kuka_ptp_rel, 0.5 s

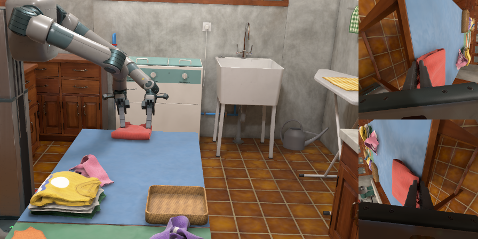R joints 68 -8 -124 78 -112 108 95, 490 -69 796, 17 -76 -63, 1 64 -77, 8. L joints 53 21 -84 70 -72 39 23, 622 -71 796, 0 -77 -64, 0 -64 77, 8. Torso joints 811. Base. Camera 760 -2103 1476, 1 95 -30, 100 0 3

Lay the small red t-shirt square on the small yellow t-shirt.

R: PTP_REL {A1 4.47, A2 3.88, A3 1.95, A4 9.36, A5 1.68, A6 -1.01, A7 3.63}
R: GRIP(4.4)
L: PTP_REL {A1 6.01, A2 0.48, A3 -5.29, A4 5.73, A5 -5.79, A6 -0.64, A7 12.64}
L: GRIP(6.8)
